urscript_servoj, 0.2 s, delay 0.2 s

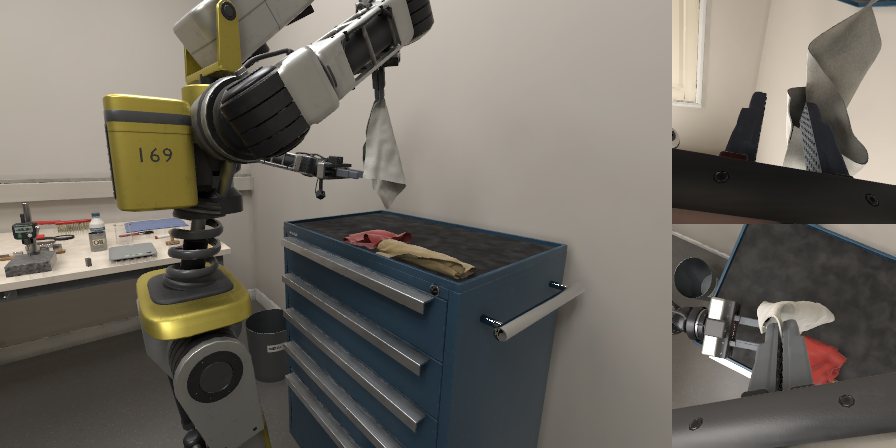R joints 126 2 -83 58 -74 87 23, 503 77 791, 39 31 -87, 62 -79 0, 2. L joints 86 66 -100 104 3 35 -104, 474 124 568, 26 -96 -10, 96 27 0, 31. Torso joints 483. Base. Camera -117 -626 614, 55 81 -20, 83 -56 0
servoj([2.1912, 0.0327, -1.4560, 1.0048, -1.2979, 1.5109, 0.4101]) # right
rq_move(251) # right
servoj([1.4989, 1.1496, -1.7493, 1.8231, 0.0559, 0.6189, -1.8208]) # left
rq_move(184) # left
set_torso([0.483])
set_base([0.000, 0.000, 0.0000])

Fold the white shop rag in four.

servoj([2.1914, 0.0328, -1.4560, 1.0057, -1.2980, 1.5105, 0.4114]) # right
rq_move(248) # right
servoj([1.4715, 1.0774, -1.7247, 1.8177, 0.0635, 0.5514, -1.8316]) # left
set_base([0.000, 0.000, 0.0003])
